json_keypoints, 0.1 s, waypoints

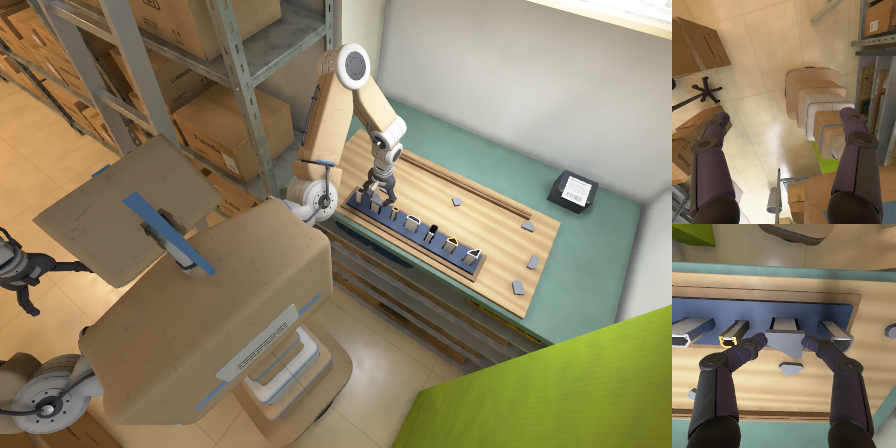R 35 -568 102, 0 0 -100, 98 18 0, 38, tips 0 -27 145, 0 28 146. L 318 258 255, 0 0 -100, 0 -100 0, 126, tips 0 75 146, 0 -74 147. Base. Camera -322 -18 979, 38 -37 -85, -70 -71 0
{"right": {"points": [35.5, -567.9, 221.8, 6.8, -573.4, 101.9, 64.1, -562.8, 101.8], "thumb": [0.0, -27.1, 145.4], "index": [0.0, 27.8, 145.8]}, "left": {"points": [317.9, 258.1, 375.0, 317.7, 185.1, 255.0, 317.6, 331.2, 255.0], "thumb": [0.0, 74.6, 146.0], "index": [0.0, -74.0, 146.6]}, "base": [0.0, 0.0, 0.000]}

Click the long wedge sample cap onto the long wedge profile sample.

{"right": {"points": [35.4, -566.4, 214.2, 14.0, -570.6, 94.2, 56.8, -562.7, 94.2], "thumb": [0.0, 0.2, 134.6], "index": [0.0, -11.3, 128.1]}, "left": {"points": [317.8, 259.1, 374.7, 317.7, 186.0, 254.8, 317.5, 332.1, 254.7]}}
